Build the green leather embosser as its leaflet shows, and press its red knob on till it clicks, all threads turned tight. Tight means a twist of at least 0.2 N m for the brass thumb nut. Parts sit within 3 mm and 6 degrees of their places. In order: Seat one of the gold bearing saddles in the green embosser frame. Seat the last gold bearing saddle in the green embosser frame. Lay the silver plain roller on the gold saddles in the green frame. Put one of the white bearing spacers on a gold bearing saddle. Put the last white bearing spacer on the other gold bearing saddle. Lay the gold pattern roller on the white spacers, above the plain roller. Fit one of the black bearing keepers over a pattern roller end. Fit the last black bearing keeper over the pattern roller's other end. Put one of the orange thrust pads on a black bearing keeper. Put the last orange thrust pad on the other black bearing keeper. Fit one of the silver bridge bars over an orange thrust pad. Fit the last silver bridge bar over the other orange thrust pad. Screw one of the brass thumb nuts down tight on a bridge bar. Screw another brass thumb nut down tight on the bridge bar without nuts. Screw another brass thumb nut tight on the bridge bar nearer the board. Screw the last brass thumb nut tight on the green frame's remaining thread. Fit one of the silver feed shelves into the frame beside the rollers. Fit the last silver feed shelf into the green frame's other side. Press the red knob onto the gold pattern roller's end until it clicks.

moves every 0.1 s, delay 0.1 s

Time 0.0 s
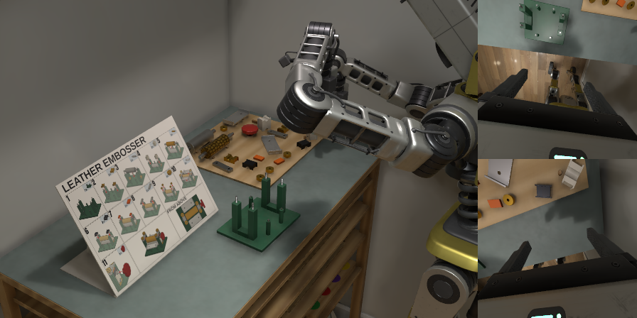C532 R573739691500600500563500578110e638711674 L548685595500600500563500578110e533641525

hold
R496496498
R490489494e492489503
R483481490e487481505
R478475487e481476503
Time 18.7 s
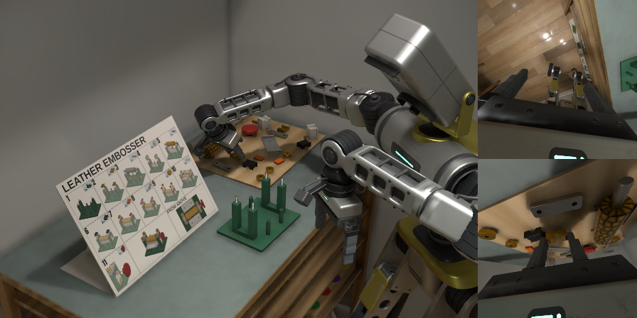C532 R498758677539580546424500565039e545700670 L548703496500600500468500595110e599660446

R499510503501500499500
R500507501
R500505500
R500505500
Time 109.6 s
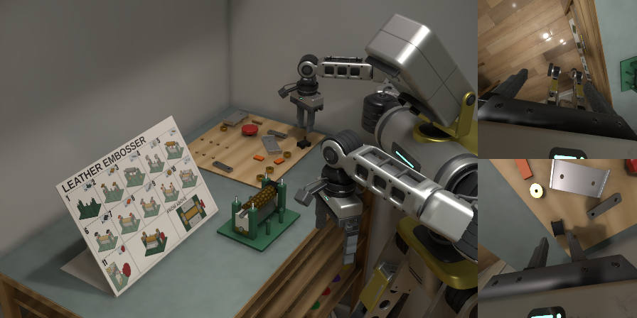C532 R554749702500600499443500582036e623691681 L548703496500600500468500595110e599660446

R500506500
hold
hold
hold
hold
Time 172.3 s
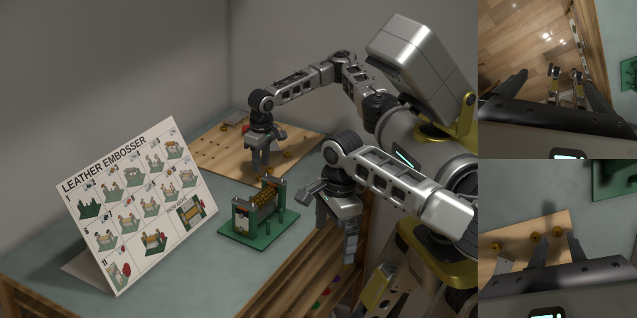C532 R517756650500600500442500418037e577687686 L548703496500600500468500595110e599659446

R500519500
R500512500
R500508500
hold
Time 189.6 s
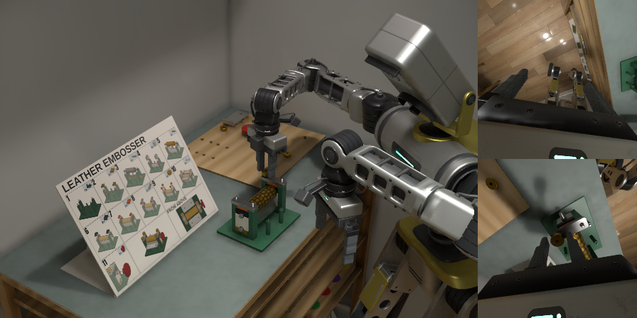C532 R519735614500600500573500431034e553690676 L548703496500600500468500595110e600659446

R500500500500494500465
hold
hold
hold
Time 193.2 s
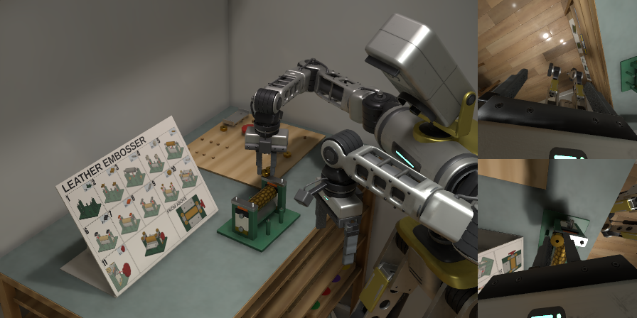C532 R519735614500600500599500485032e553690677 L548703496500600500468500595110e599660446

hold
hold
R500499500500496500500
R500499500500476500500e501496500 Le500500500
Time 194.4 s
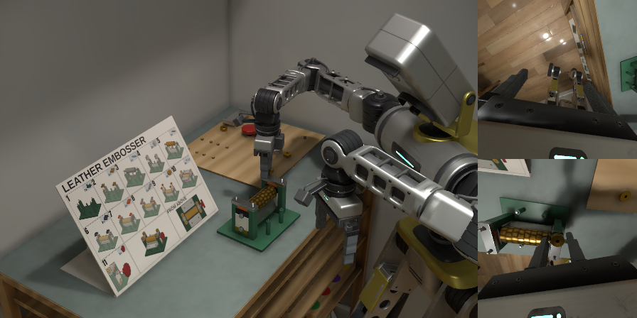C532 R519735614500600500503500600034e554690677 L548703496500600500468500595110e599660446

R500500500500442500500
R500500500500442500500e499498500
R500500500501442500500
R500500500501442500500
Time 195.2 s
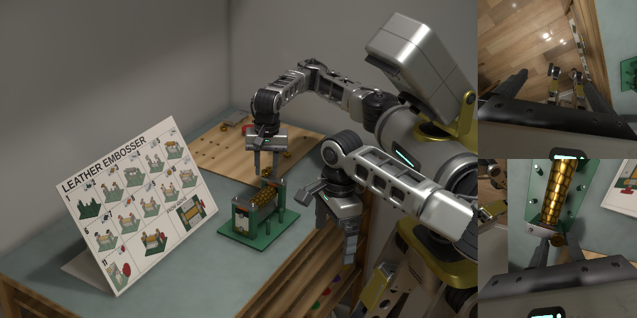C532 R519736614500600500401500485034e553690677 L548703496500600500468500595110e599659446

R500500500500442500500
R500500500500442500500e500497500 Le500500501
R500500500500442500500
R500499500500442500500
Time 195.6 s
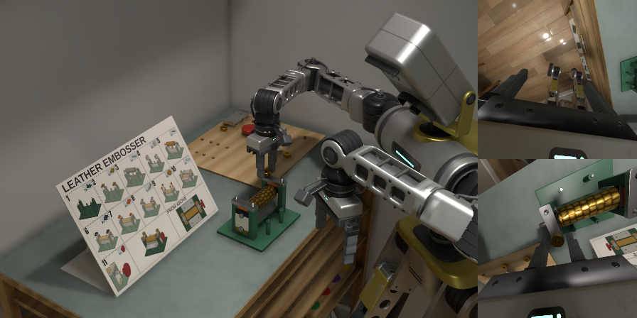C532 R519735614500600500449500414034e554689677 L548703496500600500468500595110e599659446

R500500500500442500500
R500500500500442500500
R500500500500442500500
R500500500500441500500
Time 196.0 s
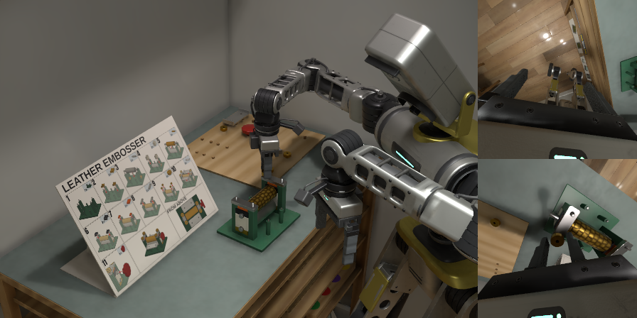C532 R519735614500600500534500406034e554690677 L548703496500600500468500595110e599659446

R500500500500445500500
R500500500500466500500
R500500500500489500466
hold
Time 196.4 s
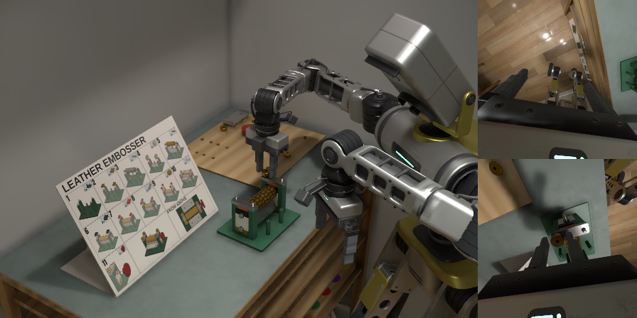C532 R519735614500600500577500436025e554690677 L548703496500600500468500595110e599659446

hold
R500500500500500500500
R500500500500504500500
R500500500500524500500
R500500500500546500500e500497500 Le500501500
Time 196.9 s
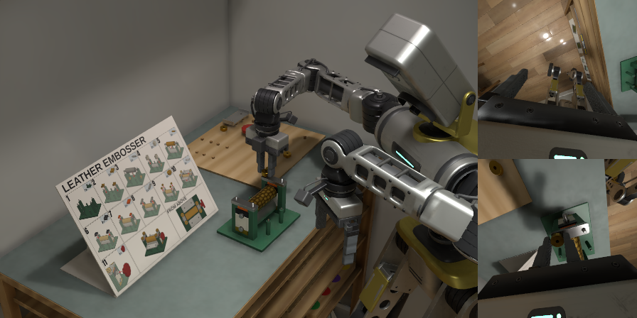C532 R519735614500600500572500430025e553690677 L548703496500600500468500595110e599659446

R500501500500556500500
R500501500500558500500
R500501500500558500500
R500501500500558500500
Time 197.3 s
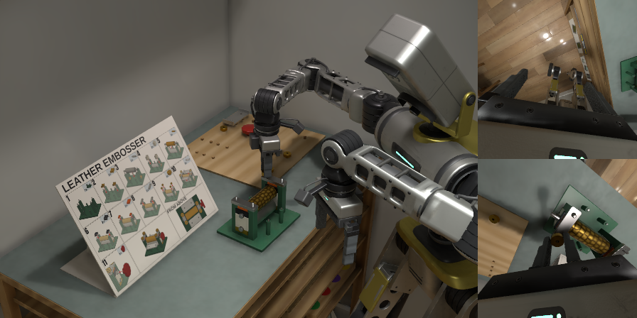C532 R519735614500600500496500400025e554690677 L548703496500600500468500595110e599660446

R500501500500558500500
R500501500500558500500
R500501500500558500500
R500501500500558500500
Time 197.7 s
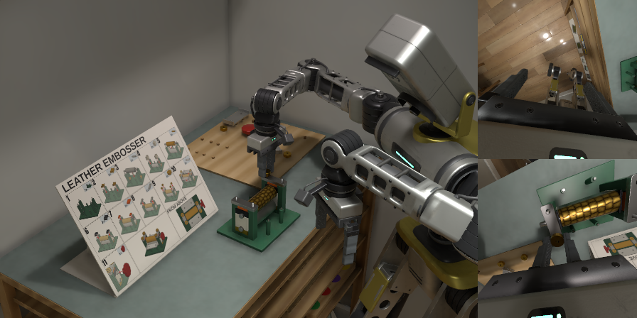C532 R519735614500600500421500439025e553690677 L548703496500600500468500595110e599660446

R500501500500558500500e499498500
R500501500500558500500
R500501500500559500500
R500501500500559500500
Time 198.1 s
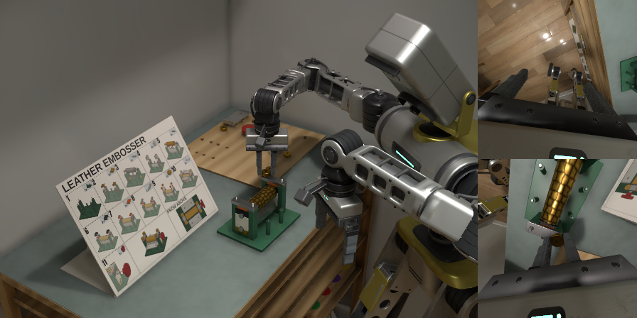C532 R519736614500600500403500522025e554690677 L548703496500600500468500595110e599659446

R500501500500558500500
R500501500500558500500
R500501500500558500500
R500501500500558500500e499498500
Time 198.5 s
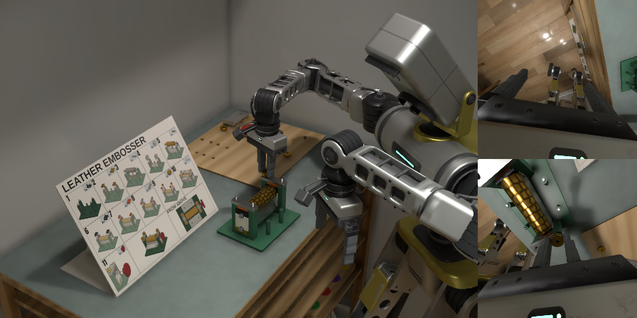C532 R519736614500600500456500590025e554690677 L548703496500600500468500595110e599659446

R500501500500558500500
R500501500500558500500
R500501500500558500500
R500501500500558500500
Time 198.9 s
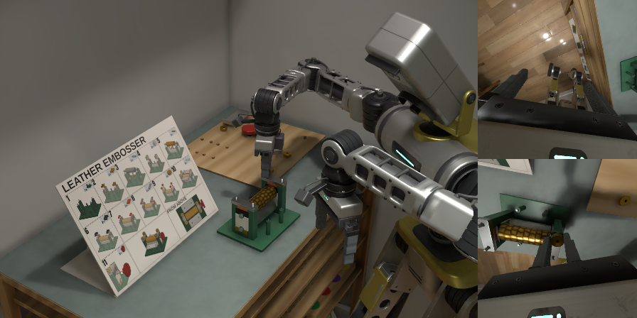C532 R519736614500600500541500591025e554690677 L548703496500600500468500595110e599659446

R500501500500558500500
R500501500500558500500
R500501500500558500500e499497500 Le500500501
R500501500500554500500
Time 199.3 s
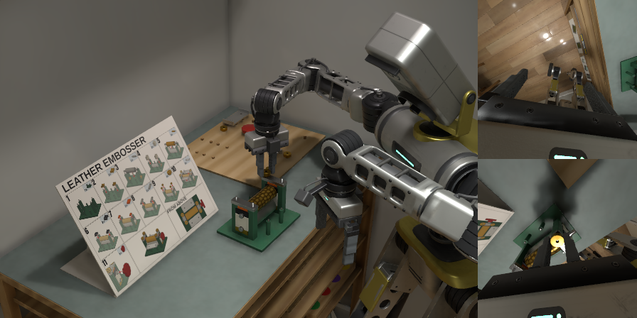C532 R519736614500600500596500527025e554689677 L548703496500600500468500595110e599659446

R500501500500534500500
R500501500500512500500
hold
hold
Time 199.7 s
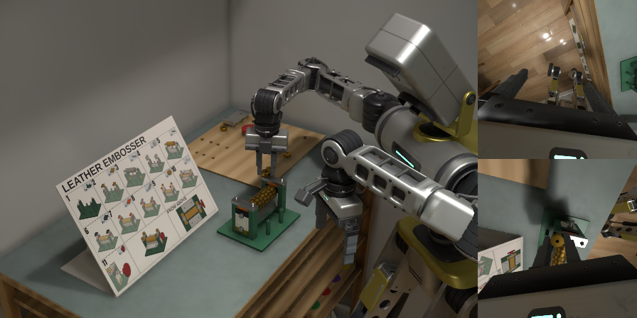C532 R519736614500600500599500486024e554689677 L548703496500600500468500595110e599659446

R500501500500500500510
hold
R500500500500499500500
hold
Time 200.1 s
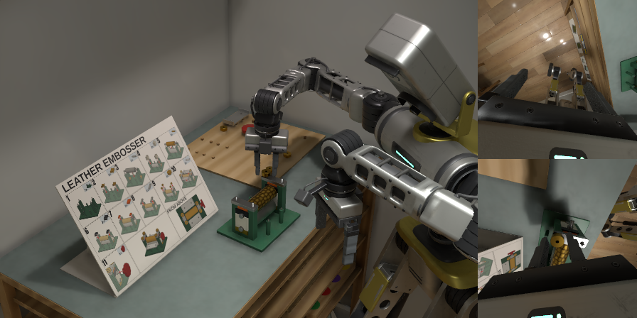C532 R519736614500600500599500486034e554689677 L548703496500600500468500595110e599659446

R500500500500488500500
R499500500500466500500
R500500500500451500500
R500500500500447500500
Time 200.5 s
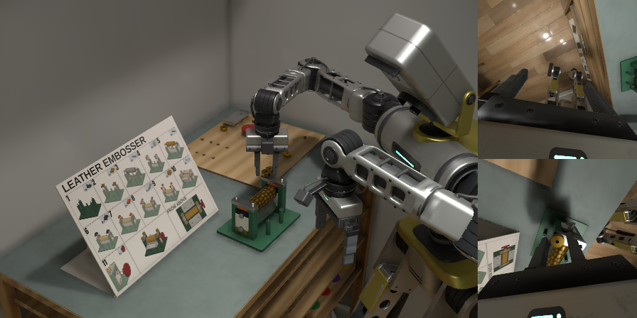C532 R519736614500600500598500520034e554689677 L548703496500600500468500595110e599659446

R500500500500446500500
R500500500500446500500
R500500500500447500500
R500500500500447500500
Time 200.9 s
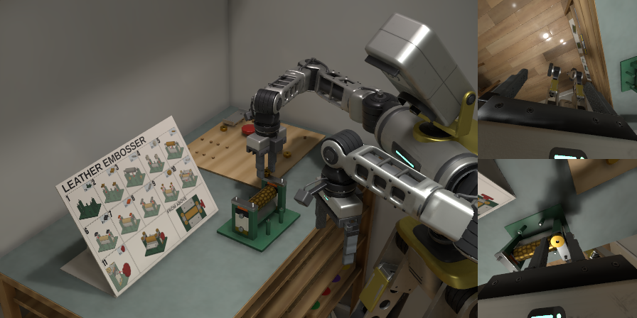C532 R519736614500600500553500585034e554690677 L548703496500600500468500595110e599659446

R500500500500446500500
R500500500500446500500
R500500500501446500500e499497500 Le500501500
R500500500501446500500
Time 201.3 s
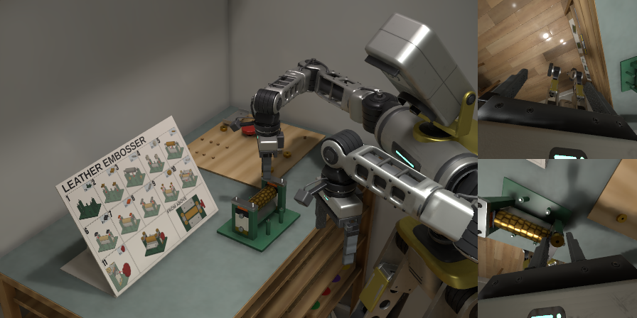C532 R519736614500600500475500597034e554690677 L548703496500600500468500595110e599659446

R500500500500446500500
R500500500500447499500
R500500500500447500500
R500500500500446500500
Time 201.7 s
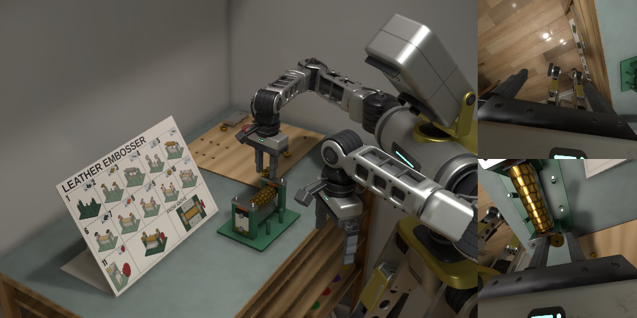C532 R519736614500600500412500548034e554690677 L548703496500600500468500595110e599659446

R500500500500446500500
R500500500500446500500
R500500500500446500500
R500500500500447500500
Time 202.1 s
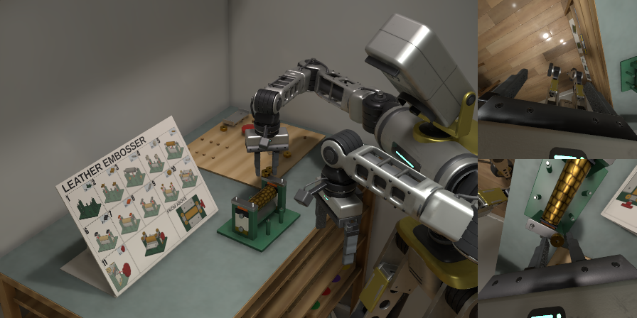C532 R519736614500600500405500469034e554690677 L548703496500600500468500595110e599659446

R500500500500459500500
R500500500500480500500
R500500500500495500465
hold
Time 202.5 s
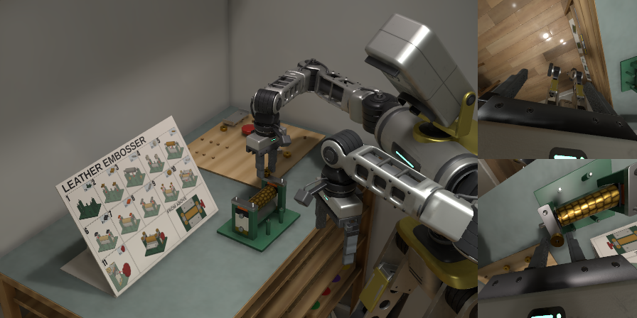C532 R519736614500600500430500428034e554690677 L548703496500600500468500595110e599659446

hold
hold
R500500500500512500500e500497501
R500500500500534500500
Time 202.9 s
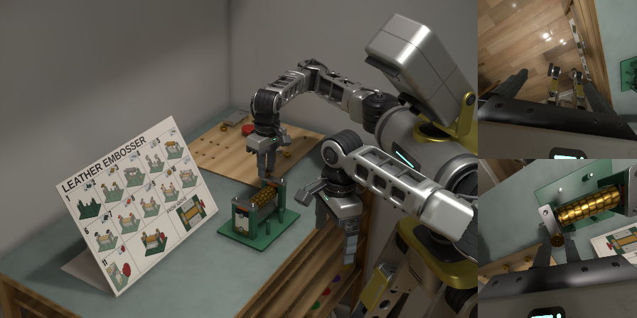C532 R519736614500600500428500430025e554690677 L548703496500600500468500595110e599659446

R500500500500549500500
R500500500500553500500
R500500500500554500500
R500500500500554500500
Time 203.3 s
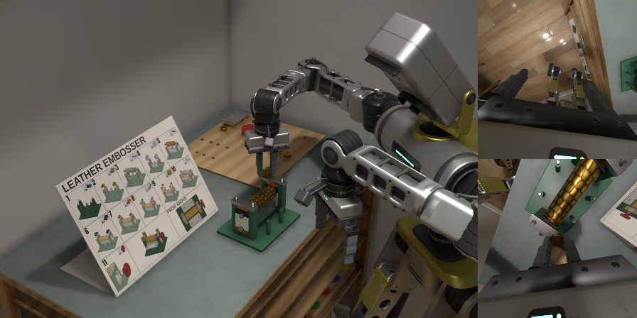C532 R519736614500600500400500494025e554690677 L548703496500600500468500595110e599659446

R500500500500554500500
R500500500500554500500
R500500500500554500500
R500500500500554500500e500497500 Le500500501
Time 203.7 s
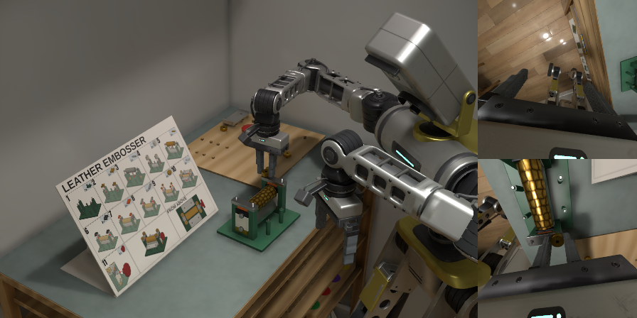C532 R519736614500600500428500569025e554690677 L548703496500600500468500595110e599659446

R500500500500554500500
R500500500500554500500
R500500500500554500500
R500500500500554500500
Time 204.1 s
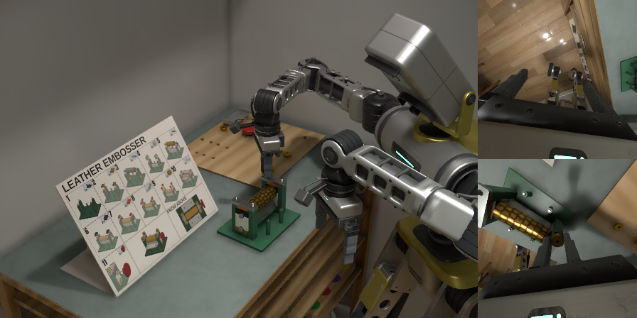C532 R519736614500600500501500600025e554690677 L548703496500600500468500595110e599659446

R500500500500554500500
R500500500500554500500
R500500500500555500500
R500500500500555500500
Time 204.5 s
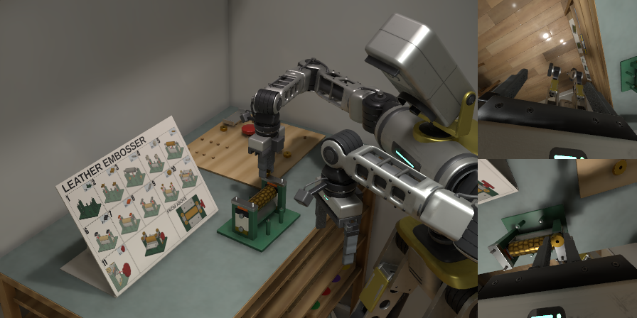C532 R519736614500600500573500569025e554690677 L548703496500600500468500595110e599659446

R500500500500555500500
R500500500500555500500e500497500 Le500501500
R500500500500543500500
R500500500500521500500
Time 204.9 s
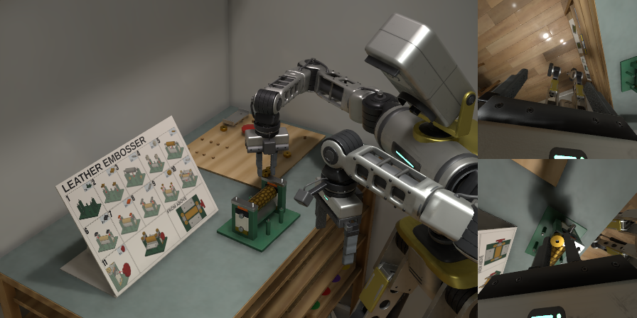C532 R519736614500600500600500496025e554689677 L548703496500600500468500595110e599659446

hold
hold
R500500500500501500510
hold
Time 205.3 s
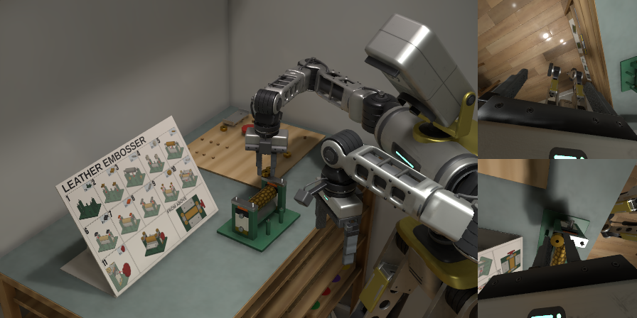C532 R519736614500600500599500486025e554689677 L548703496500600500468500595110e599659446

hold
hold
R500498500
R500491501500499500500
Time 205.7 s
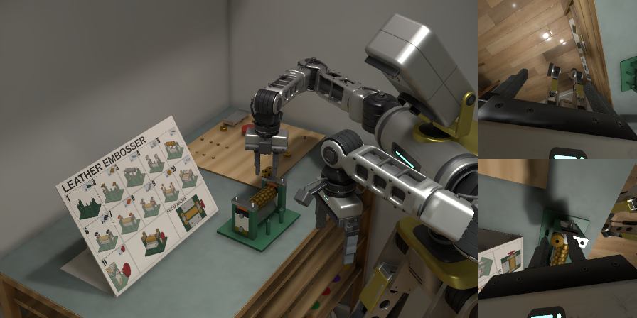C532 R519736614500600500599500485035e554689677 L548703496500600500468500595110e599659446

R500485503500496500500
R501488512500484500500
R502495522500470500500
R504501527500459500500
